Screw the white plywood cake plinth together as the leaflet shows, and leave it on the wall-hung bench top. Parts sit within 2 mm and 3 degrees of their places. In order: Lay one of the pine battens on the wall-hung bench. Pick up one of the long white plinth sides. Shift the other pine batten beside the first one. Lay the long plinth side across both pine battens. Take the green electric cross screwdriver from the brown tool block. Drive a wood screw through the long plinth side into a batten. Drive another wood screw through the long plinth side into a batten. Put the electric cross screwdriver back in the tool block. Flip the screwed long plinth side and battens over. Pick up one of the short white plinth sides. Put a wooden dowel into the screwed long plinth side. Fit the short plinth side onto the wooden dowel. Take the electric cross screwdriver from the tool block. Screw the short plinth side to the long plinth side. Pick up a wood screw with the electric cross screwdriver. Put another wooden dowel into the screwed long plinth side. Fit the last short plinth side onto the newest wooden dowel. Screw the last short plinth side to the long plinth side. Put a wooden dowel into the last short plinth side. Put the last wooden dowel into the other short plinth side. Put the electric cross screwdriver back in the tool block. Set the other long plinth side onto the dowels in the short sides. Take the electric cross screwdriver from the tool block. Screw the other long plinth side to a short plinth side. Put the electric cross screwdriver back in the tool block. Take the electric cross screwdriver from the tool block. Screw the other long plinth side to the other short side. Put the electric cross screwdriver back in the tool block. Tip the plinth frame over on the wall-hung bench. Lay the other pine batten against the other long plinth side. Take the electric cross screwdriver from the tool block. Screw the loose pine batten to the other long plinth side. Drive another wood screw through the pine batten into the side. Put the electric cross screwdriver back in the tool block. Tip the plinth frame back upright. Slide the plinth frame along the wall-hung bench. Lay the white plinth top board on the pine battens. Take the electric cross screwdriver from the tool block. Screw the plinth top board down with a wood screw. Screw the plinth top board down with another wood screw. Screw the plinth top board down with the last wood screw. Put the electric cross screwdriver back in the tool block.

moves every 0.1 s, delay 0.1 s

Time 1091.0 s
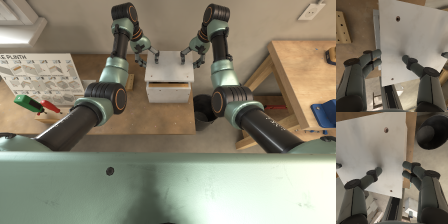C565 R527634381472596500596528498044t500469645i512530647m488530646e549595303 L477634383528596499596472499044t500531646i512470647m488469647e453593305

R493498499 L508499498m500516496
R491501499 L508502497i500515496
R489506499501499502500 L508506496501500498500m500517496
R488511500501498502500i500486497 L507510496
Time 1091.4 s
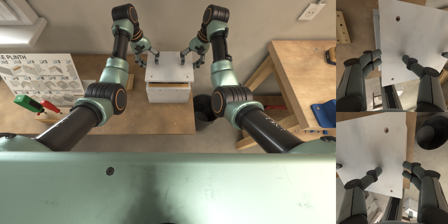C565 R526635381472596500596528498045t500469645i512531647m488531647e548595303 L477635382528596499596472499044t500531646i512470647m488469647e453593305

R488513500502498502500 L507513497502499498500
R487515501502498502500m500484497 L506516497
R487515500501498502500 L507516497501499498500
R488512499i500484496m500483496 L508513498
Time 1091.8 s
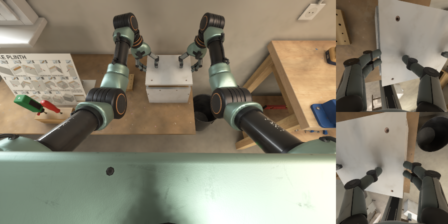C565 R525642382472596501596528500046t500469645i512532647m488532647e548596302 L476642382528596501596472501045t500531646i512469647m488469647e452596302

R489509499m500482496 L509509498
R490506498i500483496 L510505498
R490503498i500482496m500481496 L510503498i500516496
R490501498m500480495 L510502498m500518496
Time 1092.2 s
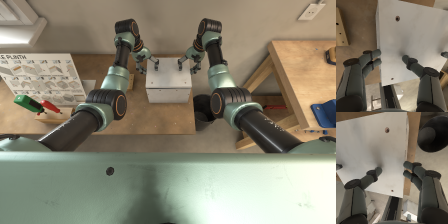C565 R524647382473596500596527500046t500469645i512532647m488533647e548596302 L476647382527596501596473501045t500531646i512469647m488469647e452597302

R490500498i500481495 L510501498
R490500498 L510501498i500517496
R490501498i500481495m500479495 L510501498m500519496
R490500498i500481495
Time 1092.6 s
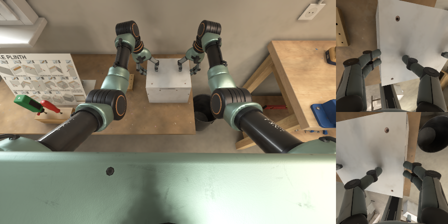C565 R524649382473596501596527500046t500469645i512532647m488532647e548596302 L476649382527596501596473501045t500531646i512469647m488469647e452598302

R490499498m500479495 L511499498
R490499498501499503500i500480495 L511500497i500518496
R490500498 Lm500520495
Rm500478494 L510499498
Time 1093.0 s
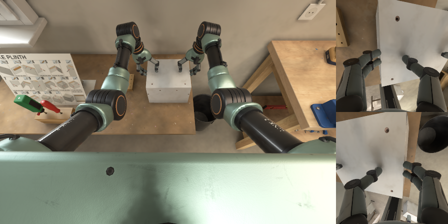C565 R525650382472596501596528501045t500469645i512531646m488531647e548596302 L476650382527596502596473501045t500531646i512469647m488469647e452598302

R489499498i500480495 L510500498
Lm500520495
Li500518496
Rm500479495 Li500519496m500520495
Ri500480496
Lm500520495
hold
R489499498
R490499498 L510499498
R491499498m500479496 L509500498
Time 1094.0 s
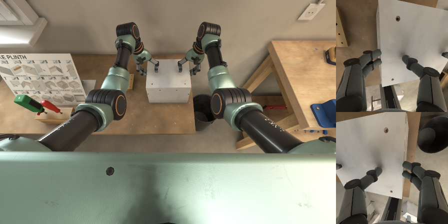C565 R525650383473596501596527501044t500469645i512530646m488530646e548596302 L476650383527596502596473501044t500531646i512470646m488470646e452598302

R491500498 L508500498
R491500498 L508500498
R492500498 L508500498
Ri500484496m500482496 L508500498i500516496m500518496
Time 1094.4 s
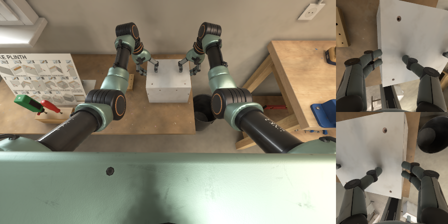C565 R525650383472596501596528501041t500469645i512528646m488528646e549596303 L475650383527596502596473501042t500531646i512472646m488472646e451598302

R491500498m500483496
Ri500486496m500484496 Li500514497m500516497
Rm500485496 Lm500515497
Ri500487497m500486497 Li500513497
Ri500488497 Li500512497m500514497
Ri500489497m500487497 L509500498
Rm500488497 Li500511498m500513498
Ri500490497
Ri500490498m500489497 Li500510498m500512498
R493500498500500502500i500490498 L507500498m500512498
R494500498i500491498m500489498 L506500498i500510498m500511498
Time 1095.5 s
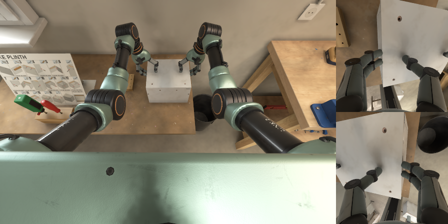C565 R525650383472596501596528501041t500469645i512528646m488528646e549596303 L475650383527596502596473501042t500531646i512472646m488472646e451598302

R496500497m500490498 L505500498500502498500i500509498
R496500497500500502500 L505500498m500510498
Ri500492499 Li500508498
Ri500493499m500492499 L505500498i500507499m500508498
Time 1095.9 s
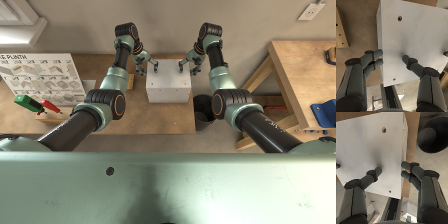C565 R526650383472596501596528501041t500469645i512527646m488527646e549597302 L475650383528596501596472500041t500531646i512473646m488473646e451598302

Ri500494499 Li500506499
Rm500493499 Lm500507499
Ri500495499m500493499 Li500505499m500506499
Ri500495500m500494500 Lm500505499
Ri500496500 Li500504500
Ri500496500m500495500 Li500504500m500505500
R496500498 Li500503500m500504500
Ri500496499m500495499
hold
R497501498i500497499m500496499 Li500503500m500504500
Ri500497500
R498500497500501501500 L503501499m500503500
Ri500497500m500496500 Li500503500m500503499
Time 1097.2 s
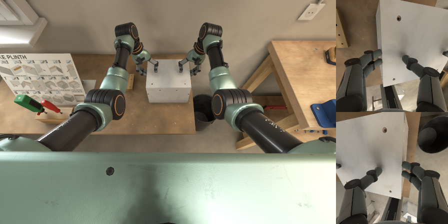C565 R525650383471596501596529501042t500469645i512529646m488529646e549597302 L475650383528596501596472500043t500531646i512471647m488471647e451597302

Ri500497500
Ri500498500m500497500 L502500498i500502499m500503499
R498500498
Lm500503500
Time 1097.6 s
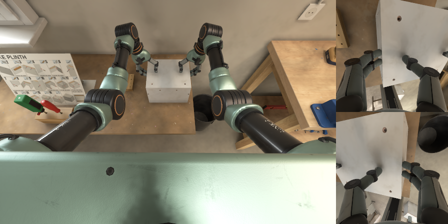C565 R525650382471596502596529500043t500469645i512529647m488529647e549597301 L475650383529596501596471500043t500531646i512471646m488471646e451598302

Li500502500m500502500
Ri500498500m500497500
Rm500498500
Ri500499500
Li500502500
Lm500502500
hold
R500500499m500498499 L501500498
R501500499 L500500498
Ri500499499 L499500499m500502500
R501499499 L499499499
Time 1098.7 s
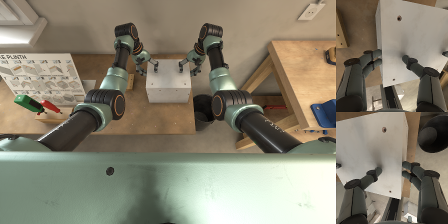C565 R526651382471596501596529500043t500469645i512529647m488529646e549597301 L475650382529596501596471500043t500531646i512471647m488471647e451598302

Rm500499500 L499499499m500501500
Li500501500
Ri500501500
Ri500501501m500500501
L500499498i500499500m500500499
Lm500499500
R501499498
Rm500501500
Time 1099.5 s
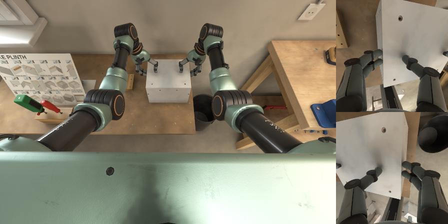C565 R526651382471596501596529500043t500469645i512530647m488529647e549597301 L475650382529596501596471500043t500531646i512471647m488471646e450598302

hold
hold
R505497499 L495497499
R509494499 L490494499
R510486499 L490486498
